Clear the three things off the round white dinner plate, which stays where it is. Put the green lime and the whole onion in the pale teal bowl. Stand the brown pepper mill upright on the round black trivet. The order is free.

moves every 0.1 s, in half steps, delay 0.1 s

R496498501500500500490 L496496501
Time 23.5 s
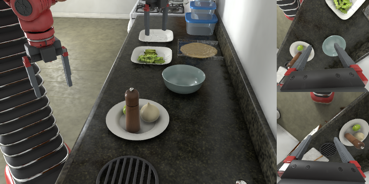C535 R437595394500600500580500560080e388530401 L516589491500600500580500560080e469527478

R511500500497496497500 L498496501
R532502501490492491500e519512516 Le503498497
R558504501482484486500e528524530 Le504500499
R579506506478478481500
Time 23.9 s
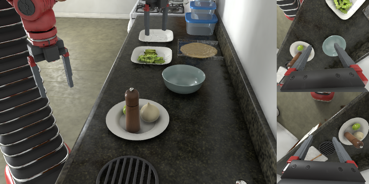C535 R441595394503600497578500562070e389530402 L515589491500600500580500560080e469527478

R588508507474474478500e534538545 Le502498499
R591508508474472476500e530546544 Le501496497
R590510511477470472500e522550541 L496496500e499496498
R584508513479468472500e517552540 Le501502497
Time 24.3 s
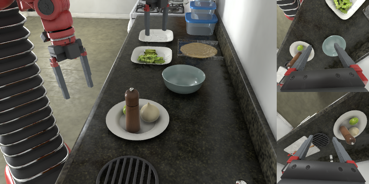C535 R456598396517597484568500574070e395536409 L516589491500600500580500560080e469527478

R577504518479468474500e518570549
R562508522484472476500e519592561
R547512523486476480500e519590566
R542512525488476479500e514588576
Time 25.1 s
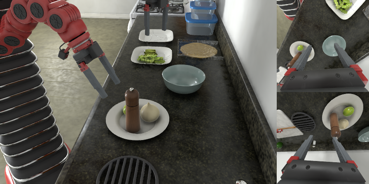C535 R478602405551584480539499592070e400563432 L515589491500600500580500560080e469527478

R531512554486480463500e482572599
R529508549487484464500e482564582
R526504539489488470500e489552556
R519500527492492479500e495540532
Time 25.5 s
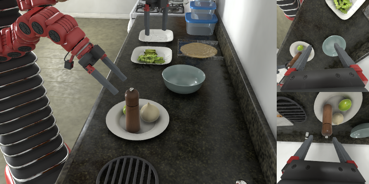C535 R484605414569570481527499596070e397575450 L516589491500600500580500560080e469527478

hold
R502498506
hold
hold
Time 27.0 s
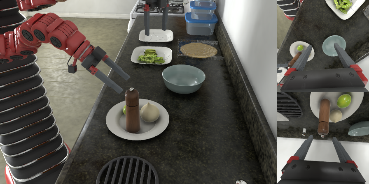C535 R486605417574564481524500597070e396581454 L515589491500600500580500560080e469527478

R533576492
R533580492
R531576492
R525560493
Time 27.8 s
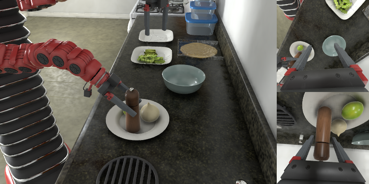C535 R496628414574565482524500597064e399592444 L516589491500600500580500560080e469527478

R497494499499500498460
R498496501500500500460
R498496501500500500460
R498496501500500500460
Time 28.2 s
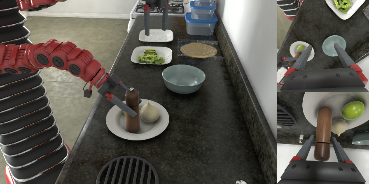C535 R496628414574564482524500597055e399593443 L516589491500600500580500560080e469527478

R496496500499500498460
R496496501499500498490
R498496501500500500490
R498498501500500500490
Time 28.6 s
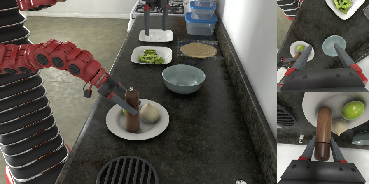C535 R496628414575564482524500597045e398593444 L516589491500600500580500560080e469527478

hold
hold
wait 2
R497476486500502500500
R496456467500506500500
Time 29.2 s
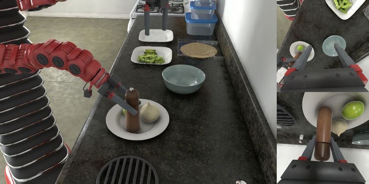C535 R496628414574564482524500597045e399593443 L515589491500600500580500560080e469527478

R493444430499510498500
R488450402500514500500
R484462378500516500500
R485466369500518500500
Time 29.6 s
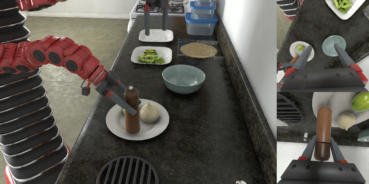C535 R496621404573564478529500596045e400589438 L516589491500600500580500560080e469527478

R485476365499520498500
R486482366499520498500
R486492366500520500500
R486498368500520500500
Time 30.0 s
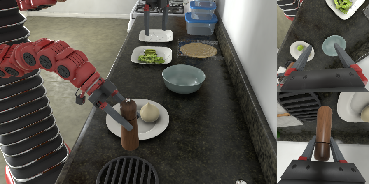C535 R494617380570564469540500592045e401583422 L516589491500600500580500560080e469527478

R486504383500518500500
R489506410500514500500
R493502447
hold
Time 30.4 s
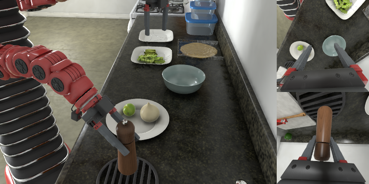C535 R493618359567564462549500587045e402577407 L516589491500600500580500560080e469527478

R496498500
hold
R496498501
R496500501
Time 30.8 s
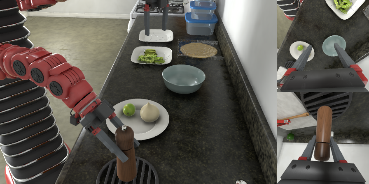C535 R492618356566564461551500586045e402575405 L516589491500600500580500560080e469527478

R496514501
R497530503
R497538503
R494532502
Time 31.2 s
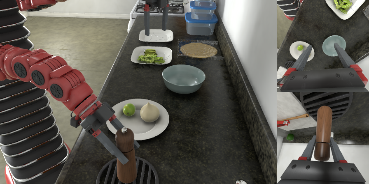C535 R493620356566564461551500586045e402576405 L516589491500600500580500560080e469527478

R494518500
R494510502500500500526
hold
R498504501
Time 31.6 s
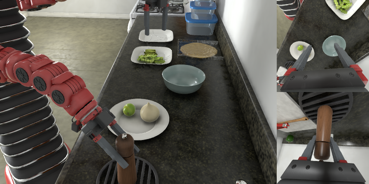C535 R492625356566564461551500586049e402578405 L515589492500600500580500560080e469527478

hold
hold
hold
hold
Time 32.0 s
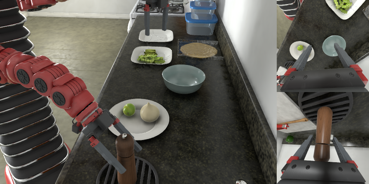C535 R493626356566564461551500586070e402579405 L516589491500600500580500560080e469527478

R482480509503500503500 L503502473497490497500
R461466521505500509509 L509506445493480494500e495512476
R432464536511500517500e489502515 L514510413490468491500e493526464
R412472550516498526500e482498532 L516512400489462489500e489536459
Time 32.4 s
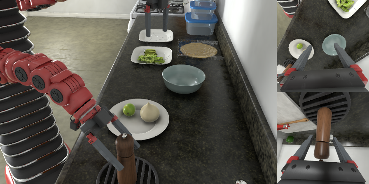C535 R490624358565566462551500586070e400580406 L517590487501600498577500564080e468527477

R401474555520500531500 L518518390489458487500
R403466554521500533500 L517522387489458487500
R423468546518502530500 L514528385488458485500
R447468535514502525500 L513534388490458485500
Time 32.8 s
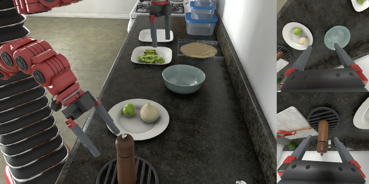C535 R476619365555577468550499586079e397579413 L520593472508600494562500579080e466532469

R470480522509500518500e510466492 L508542392491458482500e486614475
Re507476489 L501548397491460482500e485620484
L491560403494462483500e483626496
R498496505 L478570403494464483500e477612491
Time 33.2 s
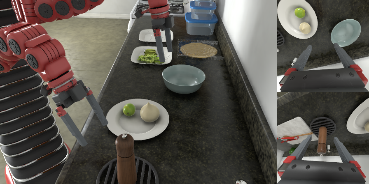C535 R467615370544586474551500586079e399574414 L524599451520598492537500593080e462545463

L472568421494466483500e476596498
L463566437494470483500e480590514
L454568453496470484500e483588522
L440574467496470484500e486590531
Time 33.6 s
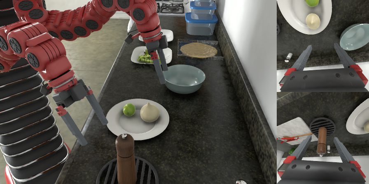C535 R468615371543587475551500586079e399573414 L520611436532595495517499599080e458563463

L427576476498468484500e480594527
L429570482498470484500
L442556482497472486500
L463534486498480490500
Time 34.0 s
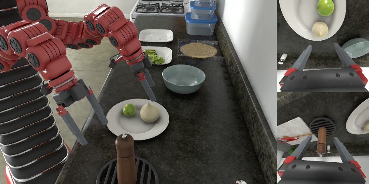C535 R468615371543587475551500586079e399573413 L509625430542591502498499600080e454579468

L482516492
R498498501 L494502500499494498500
L498498501
hold
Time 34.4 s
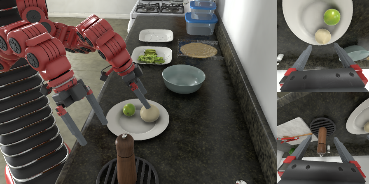C535 R468615371543587475551500586079e399573413 L504630428546589505489500599080e451584466

hold
L501514502
L508540503
L513566506
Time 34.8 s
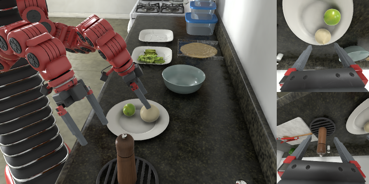C535 R468615371543587475551500586079e399573413 L505630428545589505489500599080e451584466

L517580504
L516576503
L512562504
L506538504
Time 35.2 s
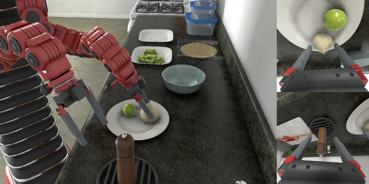C535 R468615371543587475551500586079e399573413 L508644429545589505488500599080e449591466

L501518504
hold
L498498501500500500496
hold
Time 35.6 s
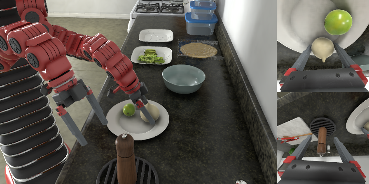C535 R468615371543587475551500586079e399573413 L509649429545589505489500599080e449594466

hold
L498496501500502500496
hold
L498496501500500500496
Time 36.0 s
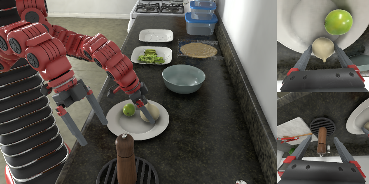C535 R468615371543587475551500586079e399573413 L509649429545589505489500599072e449594466

hold
L498496501499500498496
hold
L496496501500500500505
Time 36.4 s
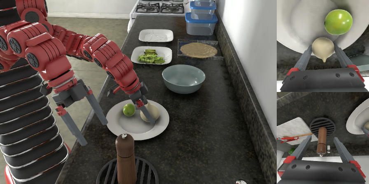C535 R468615371543587475551500586079e399573413 L509649429545589505489500599072e449594466

hold
hold
L498496501
hold
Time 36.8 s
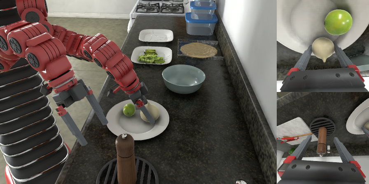C535 R468615371543587475551500586079e399573413 L509649429545589505489500599072e449594466

L502482506499500498500
L508462514
L518442532501502497500
L533430554501504497500
Re502498493 L549426571499504498500e541468551
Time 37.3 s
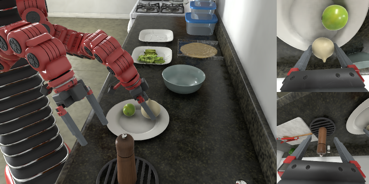C535 R468615371543587475551500586079e399573413 L510644431546589505489500599072e450591468

L556430581500506500500
L562436585501506502500
L566442584501508502500e544468549
L569446585498510501500e544470548
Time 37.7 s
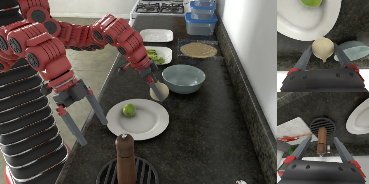C535 R468615371543587475551500586079e399573413 L520632445546589504493500600072e458585478

L570454589500512500500e538476550
L570466593500514500500e533474552
L570476595500516500500e534482549
L570490595499518498500
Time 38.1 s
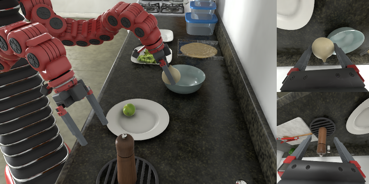C535 R468615371543587475551500586079e399574413 L533625460545589500500500600072e465580488

L567504597501520497500
L560512586500518496500
L548514570500514496500
L530514546501510497500
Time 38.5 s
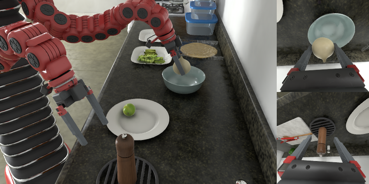C535 R468615371543587475551500586079e399573413 L545625476545589495511500599072e470579496

L514506525
hold
hold
hold
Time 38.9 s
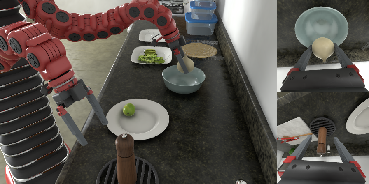C535 R468615371543587475551500586079e399573413 L550627483545589493516500599072e472579499

hold
hold
L496494500
L494492500
L494492500
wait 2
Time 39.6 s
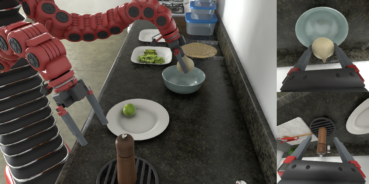C535 R468615371543587475551500586079e399573413 L549627482545589493516500599072e472579499

L503526501
L511556500
L516584496
L519590495499500498500
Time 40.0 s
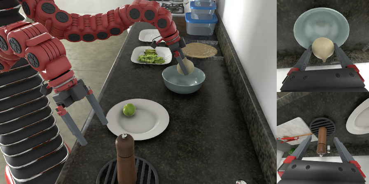C535 R468615371543587475551500586079e399573413 L550631483545589493516500599072e472581498

L514578497
L509556496
R496496501 L504528500
L500512500499500498510
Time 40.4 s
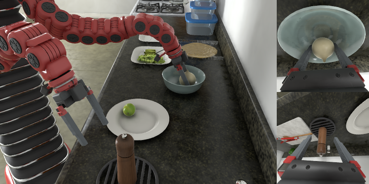C535 R468615371543587475551500586079e399574413 L554646482545589492516500599072e473586494

hold
hold
hold
hold
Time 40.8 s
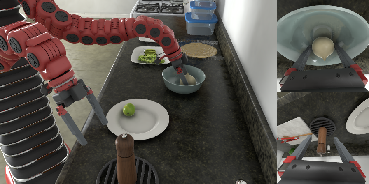C535 R468615371543587475551500586079e399573413 L554648482545589492516501599080e473587494

hold
hold
L488470502502500499500
L475440503502500499491
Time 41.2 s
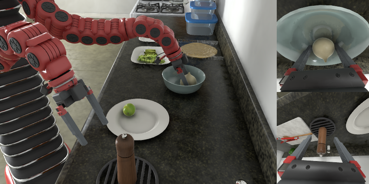C535 R468615371543587475551500586079e399573413 L554648482545589492516501599080e473587494

L457414499
L439402491500504500500
L417414478501510502500
L405428463501516502500
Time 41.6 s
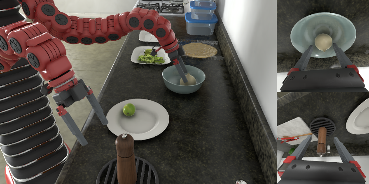C535 R468615371543587475551500586079e399573413 L548636481546588493516500599071e469585500

L394454446501522502500
L393472432499528503500
L391492422499534503500
L397500415498538501500
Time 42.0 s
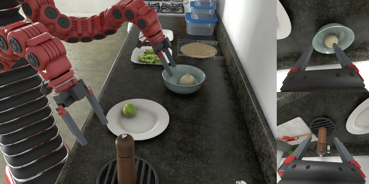C535 R468615371543587475551500586079e399573413 L531626473545588488527499596071e463583509

L400506412497538499500e470514501
L402514411497538497500e470510499
L401518409494538496500
L402520411493538492500
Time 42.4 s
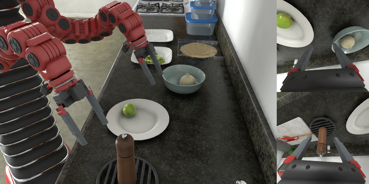C535 R468615371543587475551500586079e399573413 L515627458543587478548499588071e458586510

L400520412490536491500
L400522418489532489500
L413520428490526491500
L429520443492520495500
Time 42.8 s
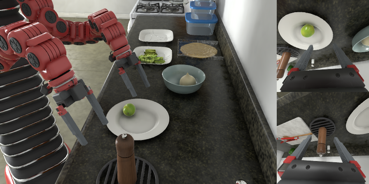C535 R468615371543587475551500586079e399573413 L498631442542584465565499576071e451591509

L457510465
L477504485497506499500
hold
hold
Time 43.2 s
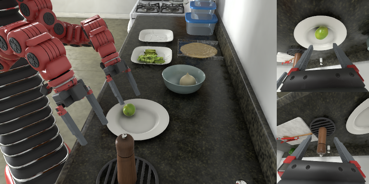C535 R468615371543587475551500586079e399573413 L489634435541581459571499570071e447595508

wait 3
L498498501
L499500503
hold
hold
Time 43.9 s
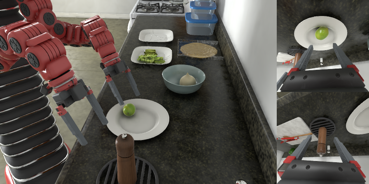C535 R468615371543587475551500586079e399573413 L489634435541581459572500570071e447595508

hold
L496518500500500500496
L496542500
L496562500498500501500e477540502
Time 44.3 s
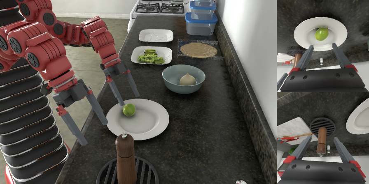C535 R468615371543587475551500586079e399573413 L489636435541581459572500570067e447596508

L496566500e475546501
L494556502e478540500
L496542501
L499522503500500500497
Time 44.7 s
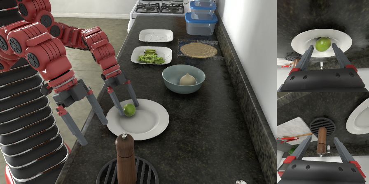C535 R468615371543587475551500586079e399573413 L489648435540581458572501570067e443603509

L498508501
hold
L496496500499500498496
hold
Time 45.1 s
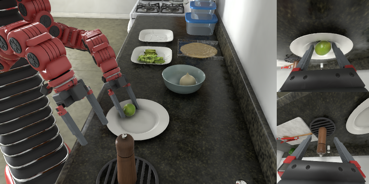C535 R468615371543587475551500586079e399573413 L489650435540581458572501570060e442604509

L498496501500500500496
hold
L498498501500500500496
hold
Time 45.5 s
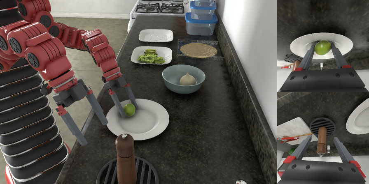C535 R468615371543587475551500586079e399573413 L489650435540581458572501570054e442604509

L496498501500500500496
hold
L498498501500500500496
L498498501500500500505
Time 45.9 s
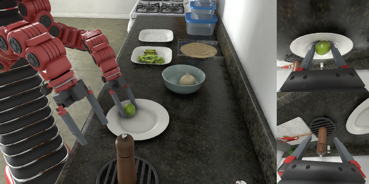C535 R468615371543587475551500586079e399573413 L489650435540581458572501570052e442604509

hold
hold
L505478509502494499505
L516458520502486499500
L536444538503476501500
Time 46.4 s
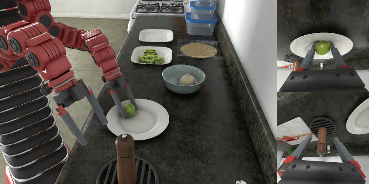C535 R468615371543587475551500586079e399573413 L489649435541581458571501570050e442604509

L551444556503466503500
L562446566504460505500
L566448571504458505500e539454500
L569446574504458505500e544442505
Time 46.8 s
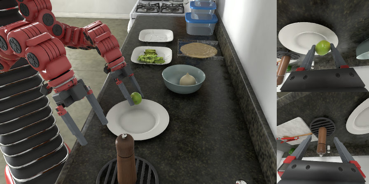C535 R468615371543587475551500586079e399573413 L497640444546583467557500582050e446600509

L570446578504456505500e543440505
L570446583505456507500
L570450583503456507500
L569458581503458507500
